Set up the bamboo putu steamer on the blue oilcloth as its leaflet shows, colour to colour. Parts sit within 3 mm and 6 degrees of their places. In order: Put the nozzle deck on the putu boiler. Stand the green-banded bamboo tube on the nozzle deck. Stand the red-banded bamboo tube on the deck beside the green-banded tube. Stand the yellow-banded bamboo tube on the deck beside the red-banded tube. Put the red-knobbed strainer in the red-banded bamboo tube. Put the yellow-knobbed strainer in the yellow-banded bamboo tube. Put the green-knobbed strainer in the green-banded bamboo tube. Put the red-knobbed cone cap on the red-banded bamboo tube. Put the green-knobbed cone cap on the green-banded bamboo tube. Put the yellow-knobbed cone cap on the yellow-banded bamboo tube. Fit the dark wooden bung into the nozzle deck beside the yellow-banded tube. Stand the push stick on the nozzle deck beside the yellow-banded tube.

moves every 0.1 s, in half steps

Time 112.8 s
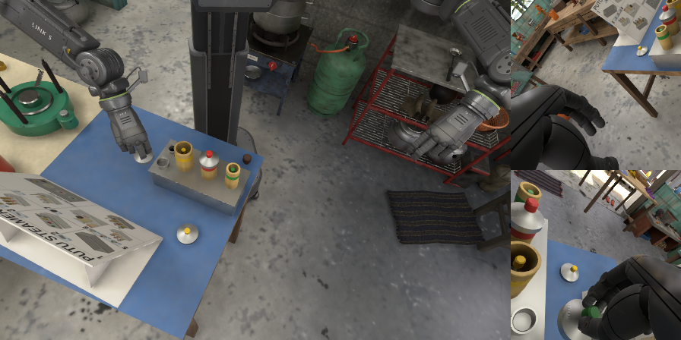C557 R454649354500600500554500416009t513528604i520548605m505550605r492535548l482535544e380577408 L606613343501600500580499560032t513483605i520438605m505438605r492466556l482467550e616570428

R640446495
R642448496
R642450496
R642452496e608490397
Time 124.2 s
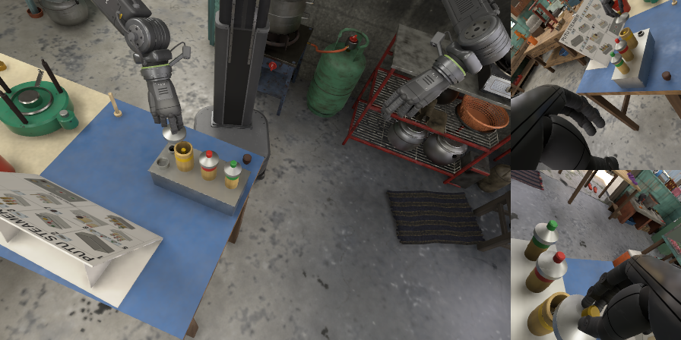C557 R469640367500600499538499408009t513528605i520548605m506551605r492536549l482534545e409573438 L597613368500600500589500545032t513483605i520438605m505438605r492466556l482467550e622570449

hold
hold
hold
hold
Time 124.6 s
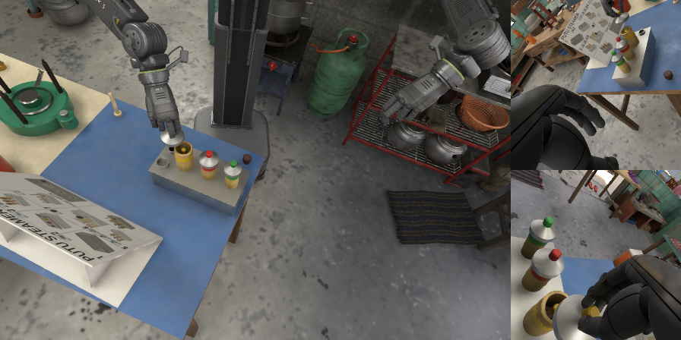C557 R468642365500600500538500408009t513528605i520548605m506551605r492536549l482534545e408573438 L596614366501600500589499545032t513483605i520438605m505438605r492466556l482467550e623570449

R502494508
hold
hold
hold
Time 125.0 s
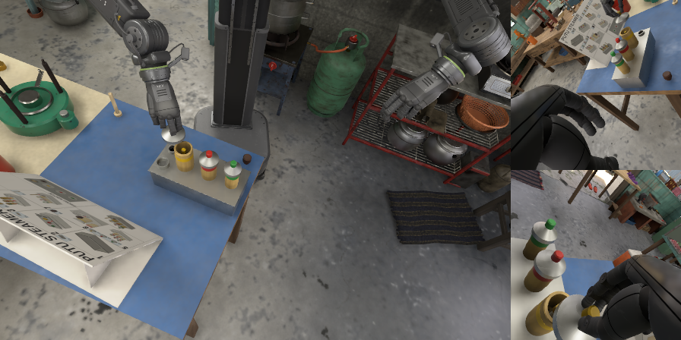C557 R469641366500600499538499408009t513528605i520548605m506551605r492536549l482534545e408573438 L597613367500600500589500545032t513483605i520438605m505438605r492466556l482467550e623570449

hold
hold
R511510498
R524522490
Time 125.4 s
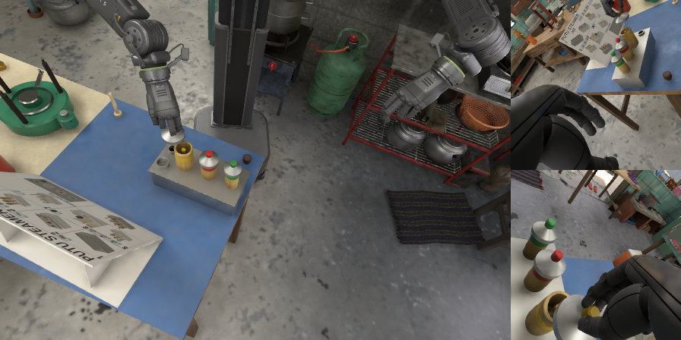C557 R469641366500600499538499408009t513528605i520548605m506551605r492536549l482534545e408573438 L597613367501600500589500545032t513483605i520438605m505438605r492466556l482467550e623570449

R532532486
R533532484
R524522490500500500500
hold
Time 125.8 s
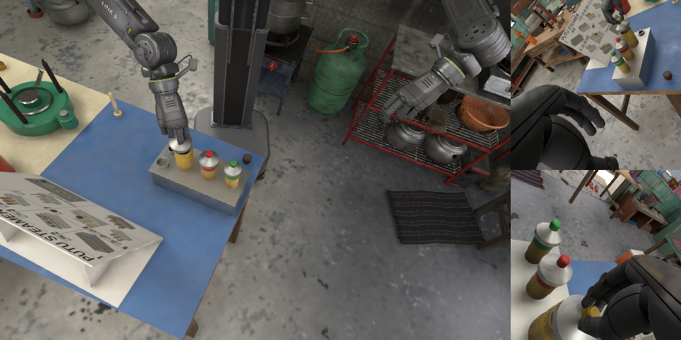C557 R474646363500600500538500408009t513528605i520548605m506551605r492536549l482534545e413576434 L597613367501600500589499545032t513483605i520438605m505438605r492466556l482467550e623570449

hold
R501500503
hold
hold
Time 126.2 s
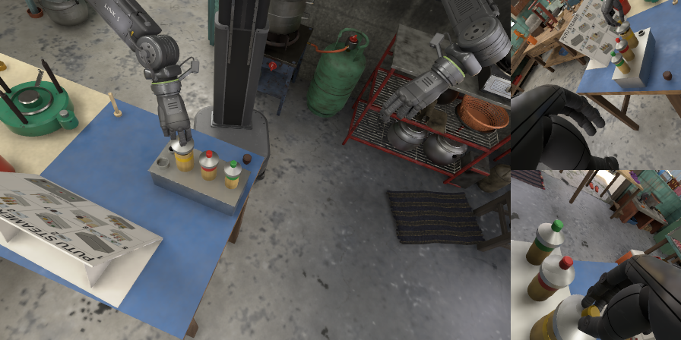C557 R474647363500600500538500408009t513528605i520548605m506551605r492536549l482534545e414576434 L597613367501600500589500545032t513483605i520438605m505438605r492466556l482467550e623570449

R499506502
R500512500
R500518500
R499522502
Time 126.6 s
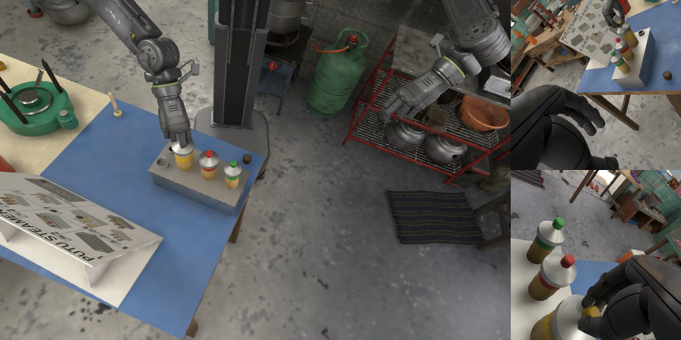C557 R474649363500600500538500408009t513528605i520548605m506551605r492536549l482534545e414577434 L597613367500600500589500545032t513483605i520438605m505438605r492466556l482467550e623570449

R499524502
R499522502t500505499m499496499
R501514503t500502500i500499500m500499500
R501508503t500499500i500501500m500501500
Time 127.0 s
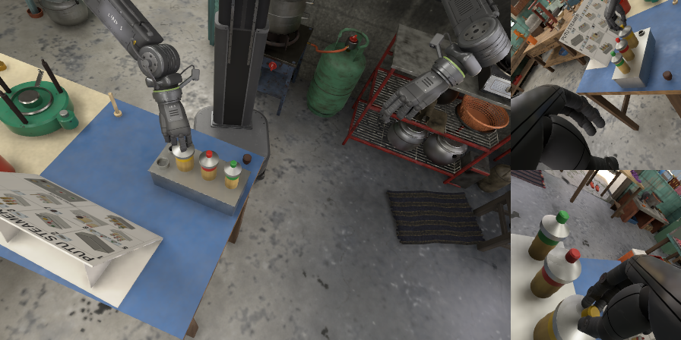C557 R474652363500600500538500408010t513527605i520548606m505552606r492536549l482534545e415579433 L597613367500600500589500545032t513483605i520438605m505438605r492466556l482467550e623570449

Rt500499500i500502500
Rt500498500i500503500m500502500
Rt500498500i500503500m500503500
R498500503t500495500i500507500m500506500r500500501l500500501
Rm500503500r500498503l501499502
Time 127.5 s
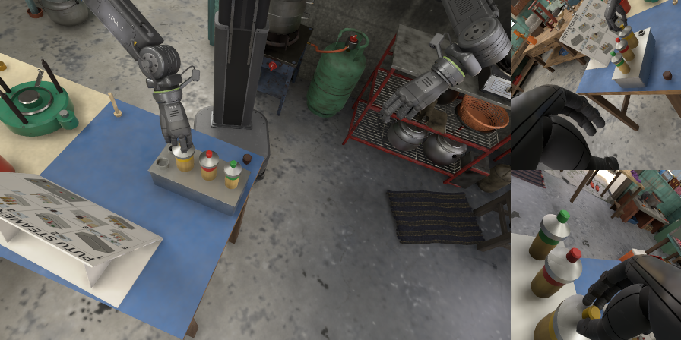C557 R474653363500600500538500408017t513524605i520552605m506555606r492535550l482534545e415579433 L597613367500600500589500545032t513483605i520438605m505438605r492466556l482467550e623570449

Rt500498500l501499503
Rt500500499m500499499r500499504l501499502
R501496503t500500499m500500499l500499502
R501480503r500500502
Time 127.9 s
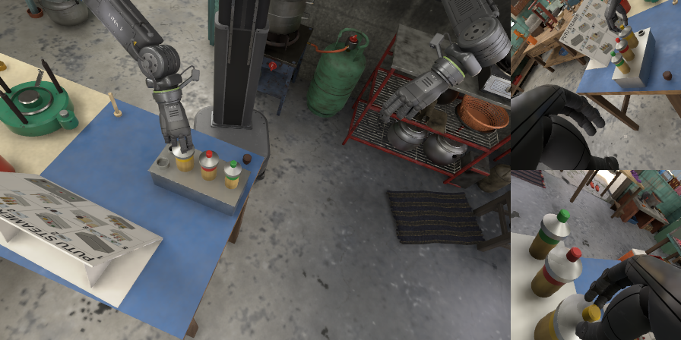C557 R474653363500600500538500408021t513522604i520556605m506556605r492534554l482533548e415579433 L597613367500600500589500545032t513483605i520438605m505438605r492466556l482467550e623570449

R507462505t500498500i500502500m500502500l500500502
R530448516t500497500i500503500m500503500r500500501e507472493
R562448531
R594468543t500495500i500504500m500504500
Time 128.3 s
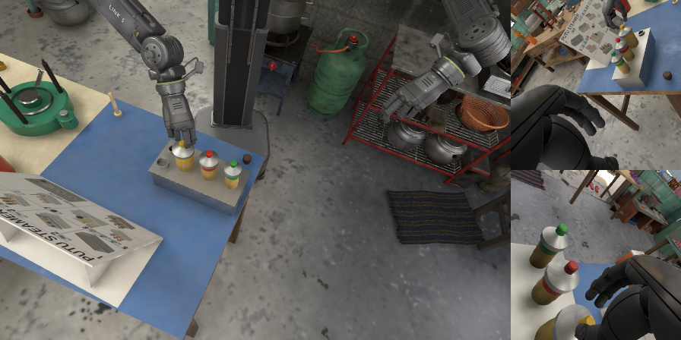C557 R478646365500600500538500408026t513520604i520559606m506559605r492534555l482533550e415576433 L597613367501600500589499545032t513483605i520438605m505438605r492466556l482467550e623569449

R617496552t500497500i500502500m500502500
R629520556t500495500i500505500m500505500e572524460
R631538557t500498500i500502500m500502500e582534459
R627556556t500494500i500506500m500506500e589546462
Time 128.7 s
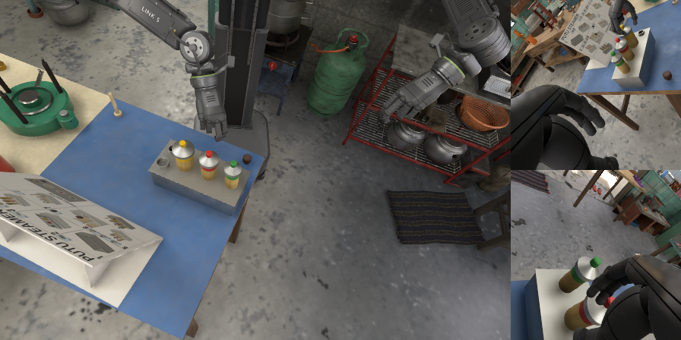C557 R497647372500600500538500408035t512515604i520563606m506563605r492534555l482533550e424578427 L597613367501600500589499545032t513483605i520438605m505438605r492466556l482467550e623570449

R618572555t500498500i500502500m500502500e592556469
R602592549t500495500i500505500m500505500
R588608542
R563618532m500502500
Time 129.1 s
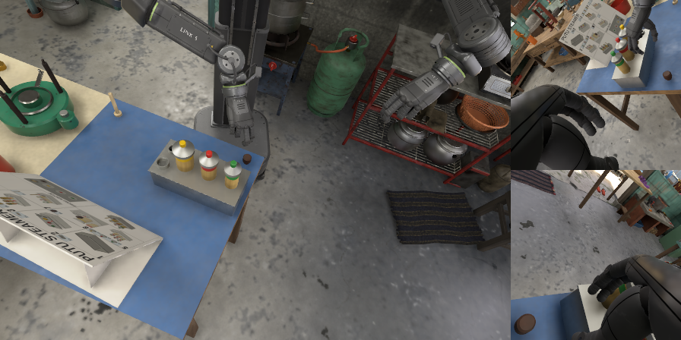C557 R514661379500600500538500408044t512511604i520568606m506568605r492534555l482533550e438588423 L597613367500600500589500545032t513483605i520438605m505438605r492466556l482467550e623570449

R543616522e564578506
R524598514
R511574508
R504546505
